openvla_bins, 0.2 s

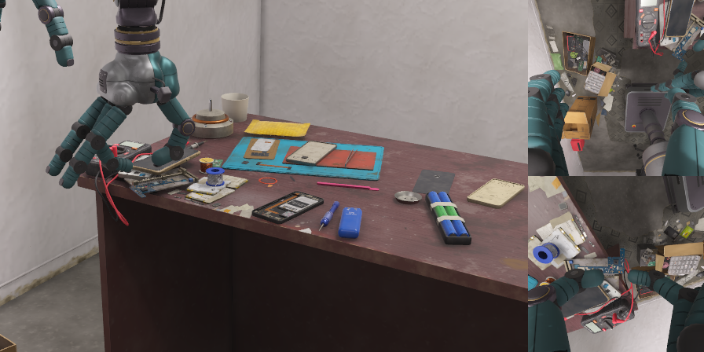R -237 -16 1624, -1 93 36, -85 18 -50, 41, tips 0 -36 207, 37 164 207, 0 33 211, -37 164 207. L -483 -256 1638, -2 94 34, 86 19 -47, 202, tips 0 120 232, 37 -117 234, 0 -117 234, -37 -117 234. Camera 612, 2 -94 -35

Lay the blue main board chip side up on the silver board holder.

125 108 118 128 128 128 52 128 128 128 128 128 128 128 128 128 128 128 128 128 128 128 128 128 128 255 128 128 128 128 128 128 128 128 128 128 128 128
